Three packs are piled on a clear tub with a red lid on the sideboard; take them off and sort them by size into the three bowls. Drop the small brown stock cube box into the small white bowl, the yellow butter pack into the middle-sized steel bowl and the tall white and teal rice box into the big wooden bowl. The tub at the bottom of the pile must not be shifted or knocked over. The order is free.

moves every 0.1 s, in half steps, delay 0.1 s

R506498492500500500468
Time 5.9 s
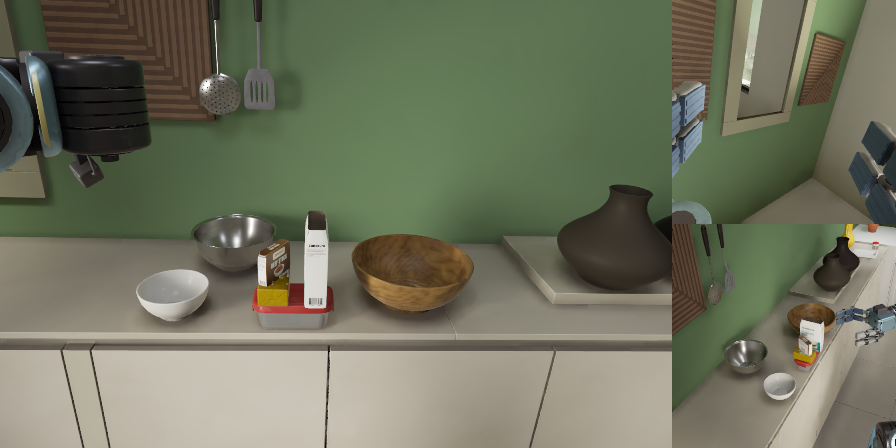C523 R403521396425507566434498425120

R523508502502494494500
R545520520509488484500
R567530537516478472500
R581538545519470461500
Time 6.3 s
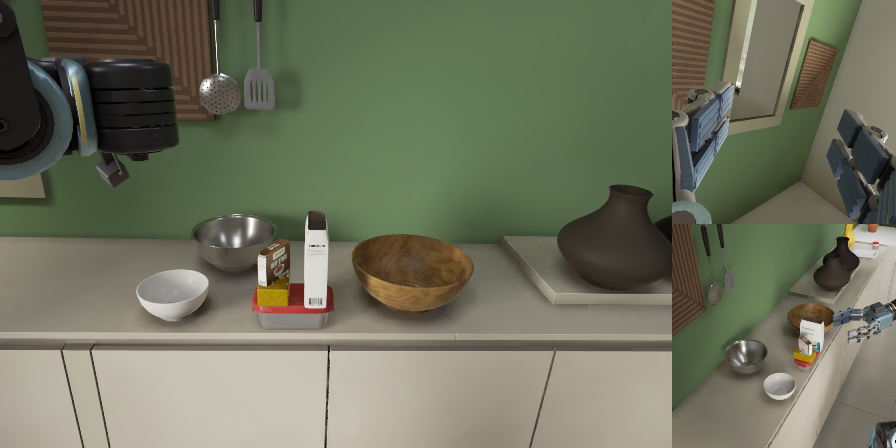C523 R408524400422510562439506421088

R589542548522464454500
R589542548524462451500
R586542546524462451500
R581540545524462451500
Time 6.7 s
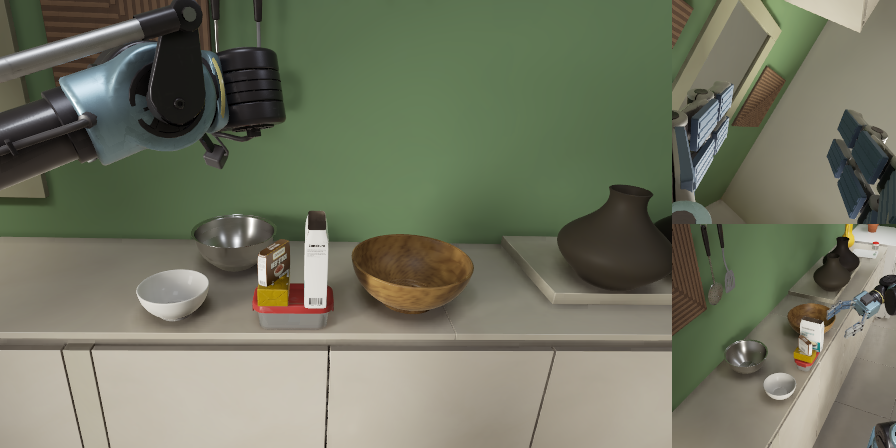C523 R426532410414529543468536412088

R576536541524462451500
R575534540525464449500
R573534539525464449500
R572534541525462449500
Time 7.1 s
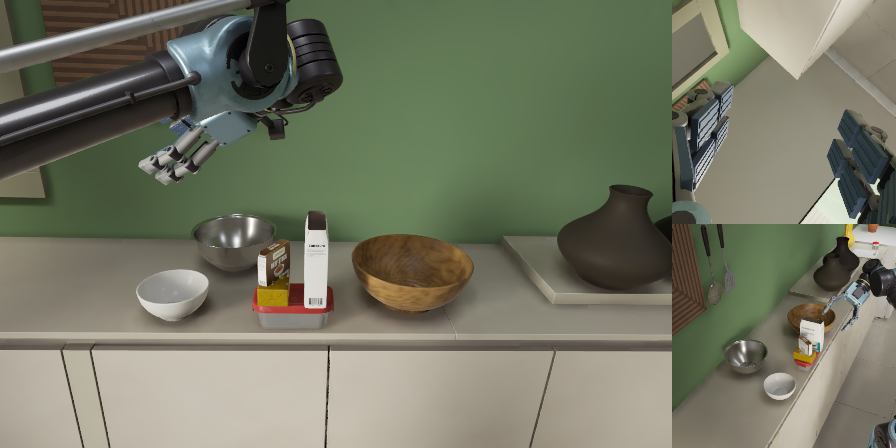C523 R442540420419553527509556418088

R573534539525462449500
R573534539525462449500
R574532542525464449500
R574532542525464449500
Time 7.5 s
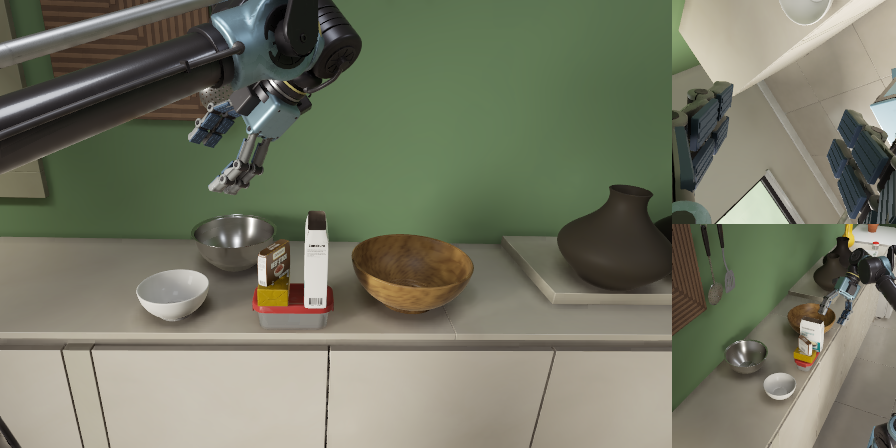C523 R457548429437576518552558437088

R574534542525462449500
R578536543527462450500
R580536547527464450500
R583538546527464450500
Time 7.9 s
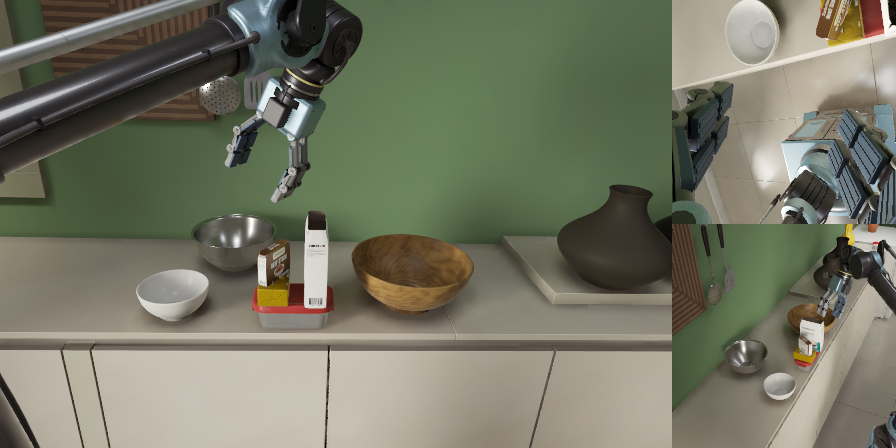C523 R473556439462591518584542466088

R584542552526464452500
R584548555526464452500
R571552552522470457500
R551552545518478466500
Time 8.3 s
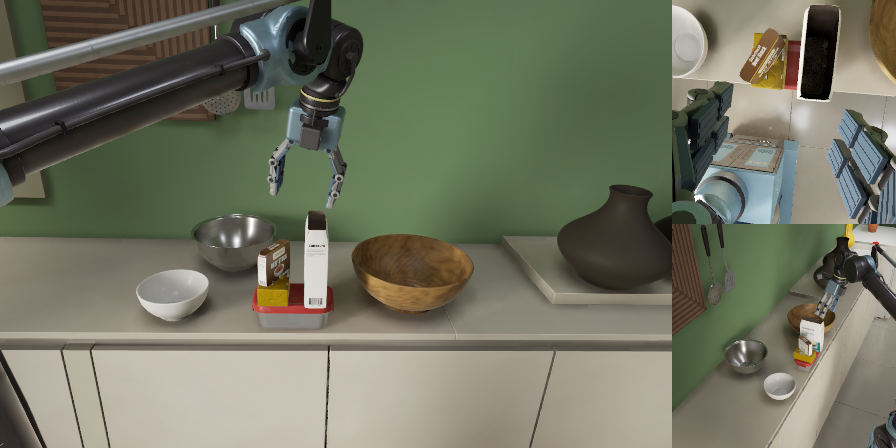C523 R491566450488595528599513496088

R529540531513486480500
R512518511507494490500
hold
hold
